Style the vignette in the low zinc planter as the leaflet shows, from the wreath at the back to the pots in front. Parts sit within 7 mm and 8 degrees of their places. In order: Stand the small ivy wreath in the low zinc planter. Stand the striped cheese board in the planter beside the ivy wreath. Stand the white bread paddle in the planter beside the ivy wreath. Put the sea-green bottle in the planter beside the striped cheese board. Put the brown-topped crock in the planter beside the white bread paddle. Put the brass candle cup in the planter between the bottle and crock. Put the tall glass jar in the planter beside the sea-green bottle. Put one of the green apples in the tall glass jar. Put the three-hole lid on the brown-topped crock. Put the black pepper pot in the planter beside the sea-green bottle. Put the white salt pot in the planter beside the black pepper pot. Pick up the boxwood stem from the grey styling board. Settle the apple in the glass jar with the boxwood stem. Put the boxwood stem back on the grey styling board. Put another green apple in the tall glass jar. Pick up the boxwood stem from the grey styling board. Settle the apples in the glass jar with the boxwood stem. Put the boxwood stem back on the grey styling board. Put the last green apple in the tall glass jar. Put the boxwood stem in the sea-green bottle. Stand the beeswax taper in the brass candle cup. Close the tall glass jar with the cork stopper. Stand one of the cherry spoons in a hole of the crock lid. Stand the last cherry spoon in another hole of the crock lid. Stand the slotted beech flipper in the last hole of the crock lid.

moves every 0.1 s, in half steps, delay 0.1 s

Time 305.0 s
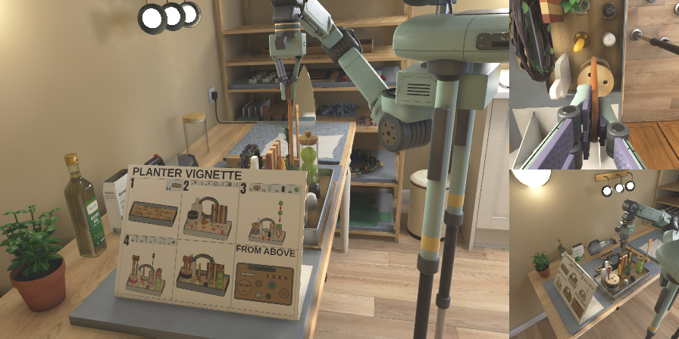C522 R520558526498600491595499469005e568538600

R470522444501494503500e438512471
R477522458
R486516474
R492512487
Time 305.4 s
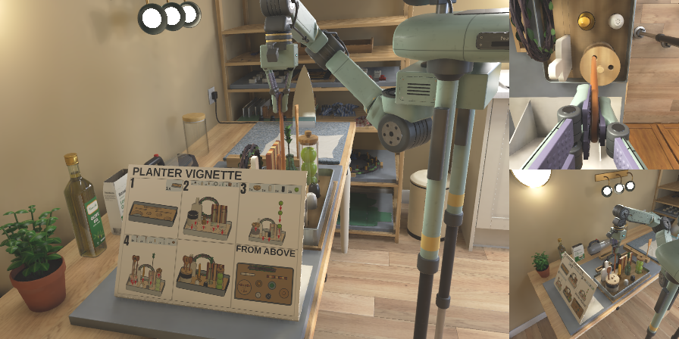C522 R514563515497600492596500472005e554539593

R496506495500500500500
hold
hold
hold
hold
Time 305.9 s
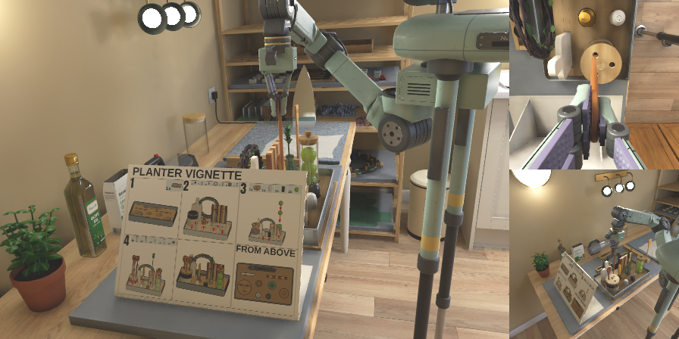C522 R513564514497600492596500472005e553539592

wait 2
R502510501
R503520499
R504528501
R504530501
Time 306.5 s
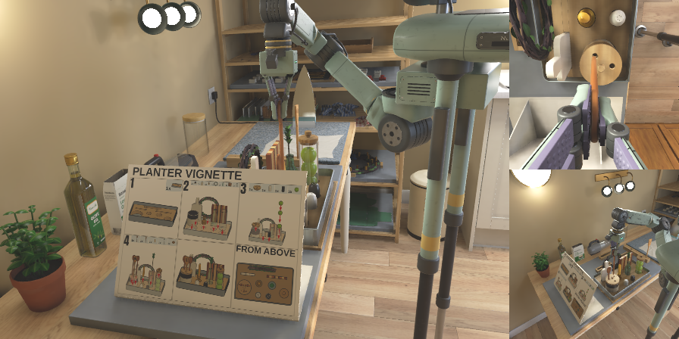C522 R514567514497600492596500472005e553540593

R503524499
R500516500
R500508500
hold
